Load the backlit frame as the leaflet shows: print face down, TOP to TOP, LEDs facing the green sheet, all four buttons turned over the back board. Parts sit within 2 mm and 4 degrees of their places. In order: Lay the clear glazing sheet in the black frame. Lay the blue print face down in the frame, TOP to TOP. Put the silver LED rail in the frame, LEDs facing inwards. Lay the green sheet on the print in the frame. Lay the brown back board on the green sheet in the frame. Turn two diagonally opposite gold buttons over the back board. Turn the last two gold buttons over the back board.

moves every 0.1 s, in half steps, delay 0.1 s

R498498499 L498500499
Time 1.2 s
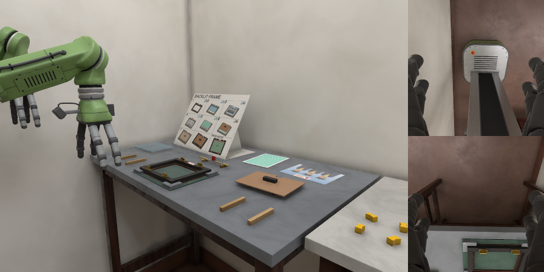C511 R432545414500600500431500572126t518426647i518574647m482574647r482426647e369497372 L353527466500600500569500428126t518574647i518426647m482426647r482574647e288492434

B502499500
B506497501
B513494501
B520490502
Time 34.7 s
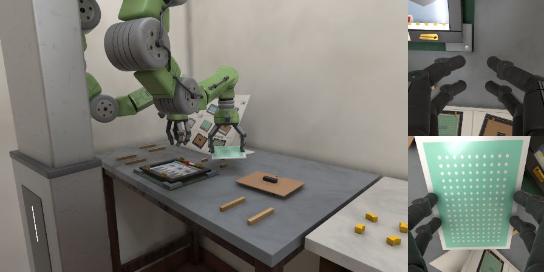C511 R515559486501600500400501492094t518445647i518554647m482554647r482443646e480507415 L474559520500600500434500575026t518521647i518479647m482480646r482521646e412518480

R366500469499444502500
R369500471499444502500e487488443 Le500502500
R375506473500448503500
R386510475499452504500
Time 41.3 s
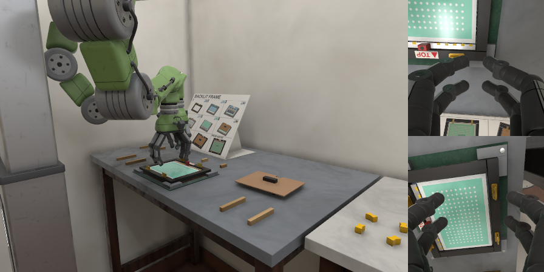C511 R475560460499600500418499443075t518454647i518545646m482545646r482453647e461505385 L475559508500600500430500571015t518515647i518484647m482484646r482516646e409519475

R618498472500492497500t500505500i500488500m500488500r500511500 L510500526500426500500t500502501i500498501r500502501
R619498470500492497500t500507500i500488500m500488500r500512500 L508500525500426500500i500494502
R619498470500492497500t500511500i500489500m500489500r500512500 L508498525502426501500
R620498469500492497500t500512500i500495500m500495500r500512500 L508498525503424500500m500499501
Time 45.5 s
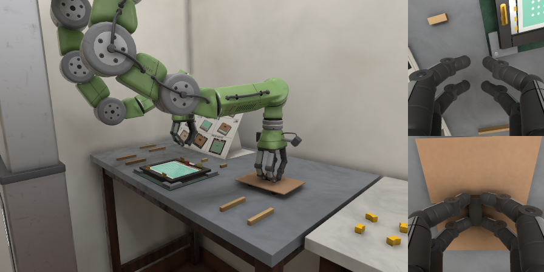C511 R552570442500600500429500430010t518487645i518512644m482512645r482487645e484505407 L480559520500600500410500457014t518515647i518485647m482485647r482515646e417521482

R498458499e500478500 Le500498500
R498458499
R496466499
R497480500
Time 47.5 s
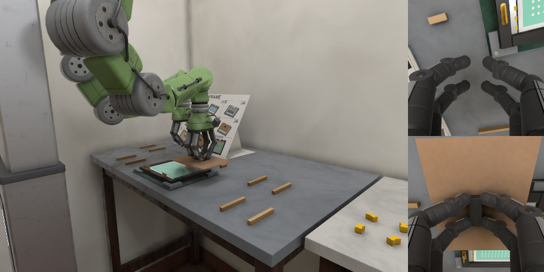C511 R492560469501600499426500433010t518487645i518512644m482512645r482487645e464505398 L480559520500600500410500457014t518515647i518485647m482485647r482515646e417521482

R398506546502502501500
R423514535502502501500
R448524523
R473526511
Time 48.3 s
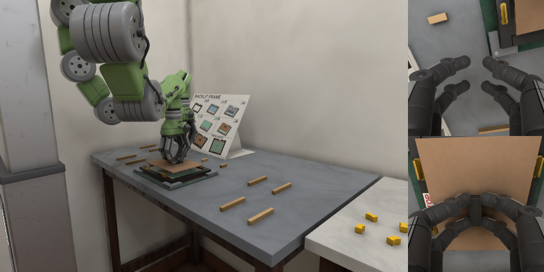C511 R474566477500600500425500434010t518487645i518512644m482512645r482487645e464509401 L480559520500600500410500457014t518515647i518485647m482485647r482515646e417521482

hold
R500500500
R500502500
R498504499
R498510499
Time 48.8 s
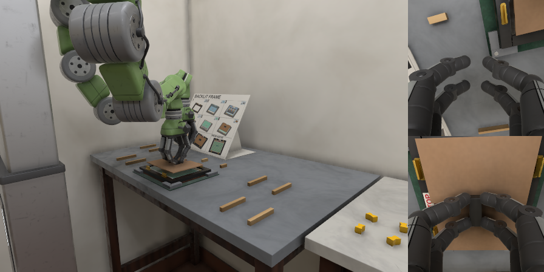C511 R474566478500600500425499434010t518487645i518512644m482512645r482487645e464509401 L480559520500600500410500457014t518515647i518485647m482485647r482515646e417521482

R498514499
R498516499
R498514499
R498510499
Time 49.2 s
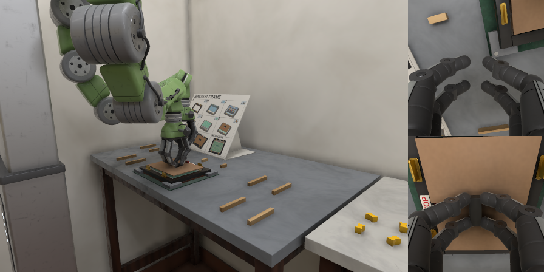C511 R474569478500600500425500434010t518487645i518512644m482512645r482487645e464510401 L480559520500600500410500457014t518515647i518485647m482485647r482515646e417521482

R498508499t500518491i500474486m500474486r500527485
Rt500506497i500491496m500491496r500510496
Rt500499500i500500501m500501500r500500501
Rt500499500i500501500r500499500
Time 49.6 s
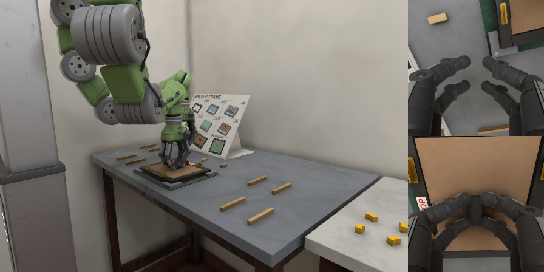C511 R474571478500600500425500434010t518487645i518513645m482513645r482487645e464510401 L480559520500600500410500457014t518515647i518485647m482485647r482515646e417521482

Rt500498500i500501500m500501500r500498500
Ri500501500m500501500
Rt500499500i500501500r500499500
Rt500499500r500499500
hold
R500494497
R500486497i500501500
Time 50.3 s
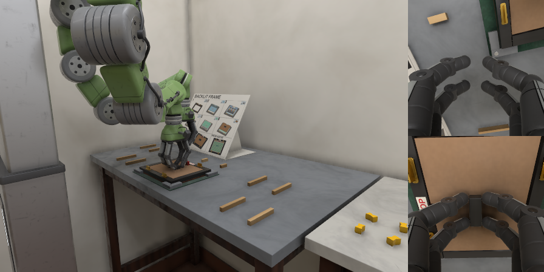C511 R474571478500600500425500434016t518484645i518515645m482515645r482484645e464510401 L480559520500600500410500457014t518515647i518485647m482485647r482515646e417521482

R498468499t500501500e502482501 Le500502500
R498454499t500500501i500502500m500502500r500499500
R498454499t500498501i500503501m500503501r500498501
R498464499t500497501i500503501m500504501r500497501
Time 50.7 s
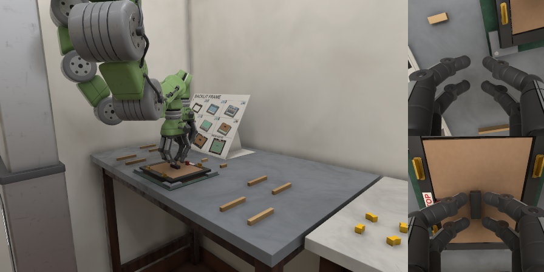C511 R474563478500600500425500434017t518484645i518516645m482516645r482483645e464507401 L480559520500600500410500457014t518515647i518485647m482485647r482515646e417521482

R498480499t500497501i500503501
Rm500503501r500498501
hold
Rt500499500
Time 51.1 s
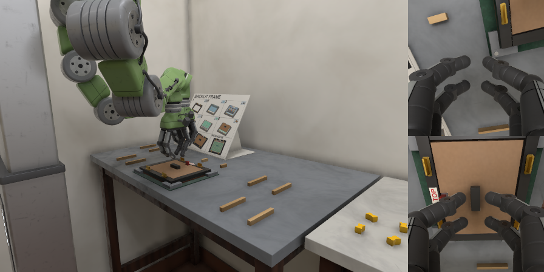C511 R474560478500600500425500434023t518480646i518519646m482520646r482480646e464506402 L480559520500600500410500457014t518515647i518485647m482485647r482515646e417521482

R498498496500502500500t500503500i500498500m500498500r500502500 L498498496
R491498485500506500500t500504500i500496500m500495500r500505500 L497500485
R484498469500512500500t500504500 L493500471
R474500443500522500500t500506498i500491497m500490497r500510497 L487502449
R466502424500530500500t500501500i500499500m500499500r500501500 L486506432
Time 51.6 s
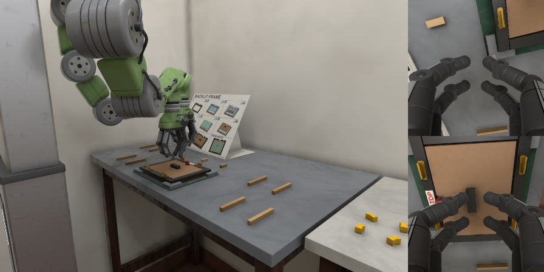C511 R472560473500600500421500439016t518484646i518516646m482516647r482484646e463506395 L479559517500600500410500457014t518515647i518485647m482485647r482515646e415522479

R465510425500530500500t500505498i500493498m500492497r500508497 L488514436
R471516441500524500500t500498501i500503502m500503501r500497501 L491520451
R484518466500514500500r500497501 L494520475
R494516488 L498518493
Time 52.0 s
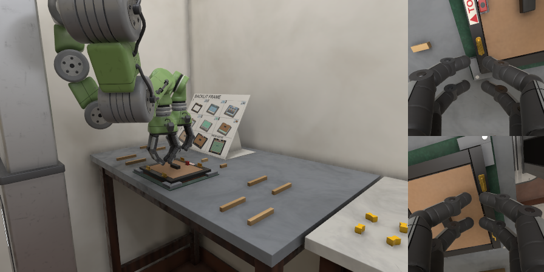C511 R466562459500600500410500456010t518487646i518513645m482512645r482488645e462507382 L477563505500600501410500457014t518515647i518485647m482485647r482515646e409524475

R497512497
hold
hold
R498498499
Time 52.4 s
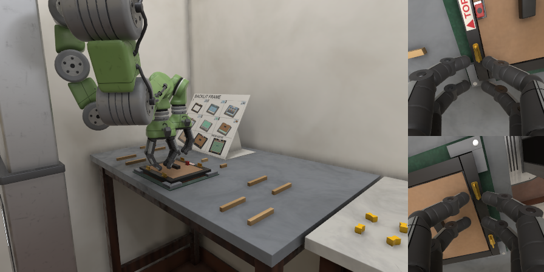C511 R466564459500600500410500456015t518485646i518515647m482515646r482485646e462507382 L477564505500600500410500457014t518515647i518485647m482485647r482515646e409524475

hold
hold
R498504499 L498506499
R498512499 L498512496
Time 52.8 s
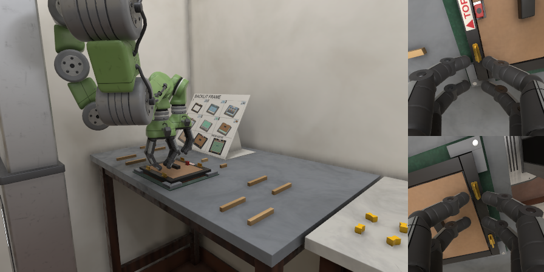C511 R466564459500600500410500456015t518485646i518515647m482515646r482485646e462507382 L477564504500600500410500457014t518515647i518485647m482485647r482515646e409524475

R498520499 L498518493
R498522499 L498522493
R498518499500500500500 L498518496
R497514497t500502500i500497500m500498500r500502500 L498512499t500497500i500503500m500503500r500498500
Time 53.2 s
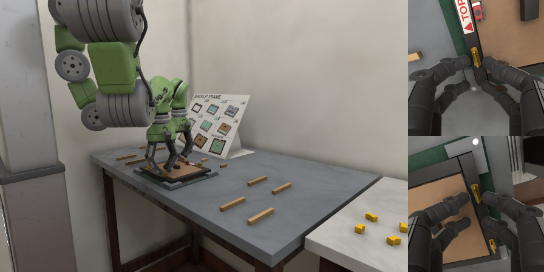C511 R466568459500600500410500456015t518485646i518515647m482515646r482485646e462509382 L477569504500600500410500457014t518515647i518485647m482485647r482515646e408525474

R498506499t500505500i500495500m500496500r500504500 L497506500500500500500t500495500i500505500m500505500r500496500
Ri500495500 L497502500t500495500m500506500
Rt500505500i500495500m500496500r500504500 Lt500495500i500505500m500506500r500496500
Rt500505500i500495500m500496500r500504500 Lt500495500i500505500m500506500r500496500
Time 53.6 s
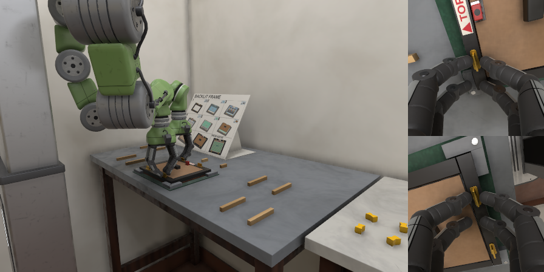C511 R466570459500600500410500456006t518489646i518511647m482512646r482488646e462509382 L477570504500600500410500457005t518510647i518489647m482489647r482512646e408525474

Ri500495500m500496500r500504500 Lt500495500i500501500m500506500r500496500
Ri500497499m500496500r500504500 Lt500496500r500495500
Rt500499499i500500499m500496500r500504500 Lt500500499r500495500
Rt500502499i500497499m500501500r500501500 Lt500494497i500509496m500508496r500494497
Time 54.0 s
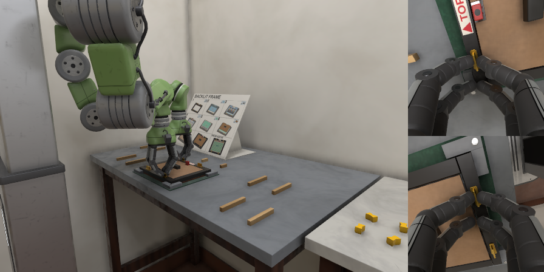C511 R466569459500600500410500456001t518492647i518509647m482508646r482492646e462509382 L477570504500600500410500457001t518507647i518490647m482494647r482509647e408525474

Rt500512495i500482492m500486493r500514493 Lt500484491i500524487m500523486r500479488
Rt500523488i500469481m500472482r500528482 Lt500475485i500536477m500536475r500467477
Rt500528482i500460471m500464473r500536473 Lt500472482i500539473m500538471r500464473
R498498499500502500500m500465475 L498498499500502500500r500464474
R500498500500510500500r500534475 L498498499500510500500m500537472
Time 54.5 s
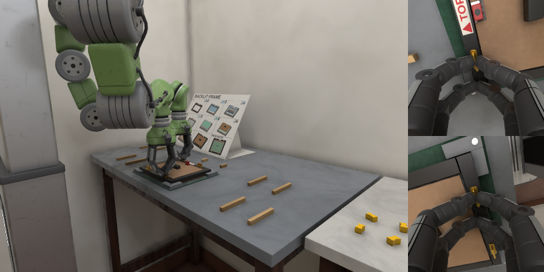C511 R466570459500600500410500456000t518494646i518507647m482505645r482495645e462509382 L477570504500600500410500457000t519505646i518491646m482497646r482506645e408525474

R503498500500520500500m500466476 L501498498500520500500
R506498502500538500500t501526483 L503498500500538500500t499474483i500539472
R509498502500552497500 L504498498499552502500
R512498502500562497500 L504498498499562502500
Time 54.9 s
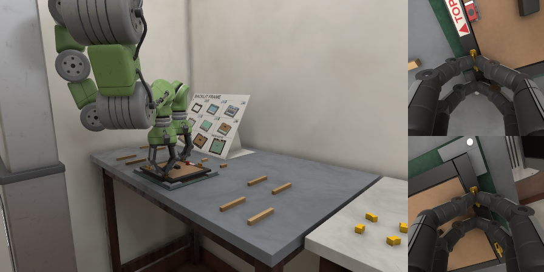C511 R466570459499600500405499470000t518494646i518507647m482505644r482495645e462510382 L477570504500600500405500470000t519505646i518491646m482497646r482506645e408525474

R513498500500566497500 L504498498500566500500
R511498499501566498500 L503498497500566500500
R513498497501566498500 L504498495499566502500
R512498494500566500500 L504500495499566502500
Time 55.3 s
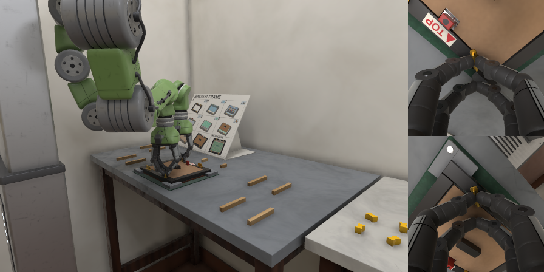C511 R469570459499600500401499515000t518494646i518507647m482505644r482495645e462511383 L478570504500600500401500515000t519505646i518491646m482497646r482506645e409524475

R512498494498566499500 L503500493500568500500
R511498493498568499500 L503498493500568500500
R509498492500568497500 L502498491499566502500
R509498492500566497500 L502498491499566502500
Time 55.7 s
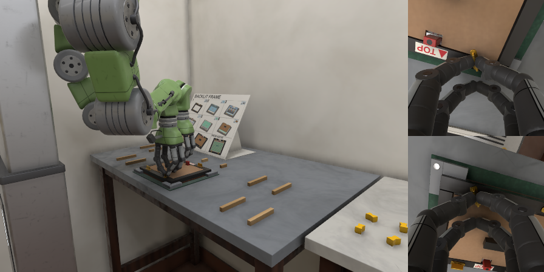C511 R472570458499600500419499559000t518494646i518507647m482505644r482495645e461513382 L480570503500600500419500559000t519505646i518491646m482497646r482506645e410524475

R508498491498566499500 L500498490500566500500
R506498489498564499500 L500498490500564500500
R505498491500560500500 L500498490500560500500
R502498494500546500500 L500500490500546503500
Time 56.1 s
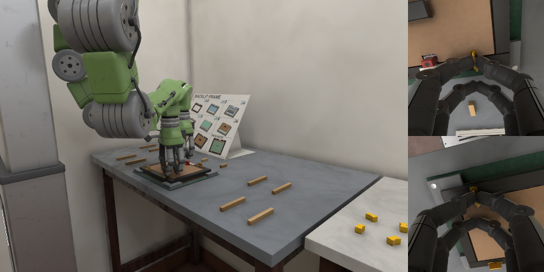C511 R474570456499600500455500589000t518494646i518507647m482505644r482495645e460514381 L480570502501600500455500589000t519505646i518492646m482497646r482506645e410523475

R501498496500530497500 L498500490500530503500
R501498498500516497500 L495500493499516502500
Rt501521488i500468480m500473483r500527483 Lt499479488i500531481m500529481r500472483
Rt501507497i500488495m500490496r500510496 Lt499492497i500512495m500511495r500490496
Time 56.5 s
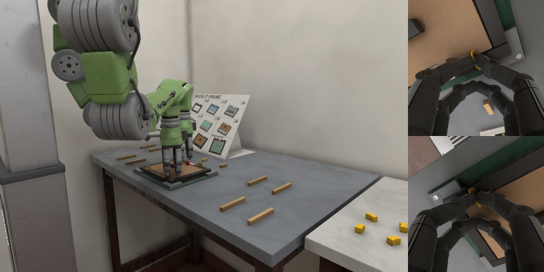C511 R474570455499600500477499597000t517493646i518508647m482505644r482495645e460515380 L481570501501600499477501597000t520506646i518491647m482497646r482506645e410523475

Rt500499500i500501500m500501500r500499500 Lt499500500i500499500m500499500r500501500
Rt501499500 L495500496502500501500t500501500m500499500
Rt500499499i500502499m500501499r500499499 Lt500501499i500498499m500499499r500501499
Rt500498499i500502499m500501499r500499499 Lt500502499i500497499m500499499r500501499
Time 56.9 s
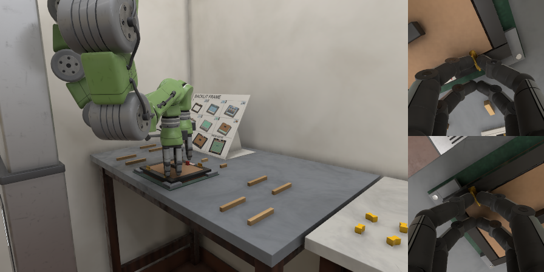C511 R474569455499600500478499598002t517491647i518509647m482507645r482493646e460515380 L481570501500600499478501598002t520508647i518490647m482494647r482508646e410523475

R498500499t500495500i500507500m500505500r500495500 Lt500506499i500494500m500494500r500505500
Rt501494500m500506501r500494501 Lt499508500i500493501m500492501r500505501
Ri500504500m500506501r500494501 Lt499505500i500497500m500492500r500505501
Rt501498500m500504501r500496501 L498498499m500495500
